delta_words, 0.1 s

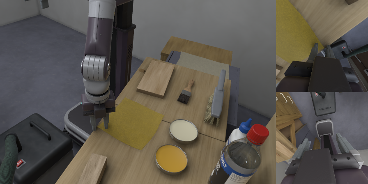R -361 316 863, 0 100 0, -82 0 57, 94. L -74 560 484, 2 100 1, -97 2 -26, 28. Camera 1453, 6 65 76, 100 -9 0

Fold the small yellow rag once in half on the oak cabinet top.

R near 2 L right 4 down 3 away 1 tipleft 1 close 11
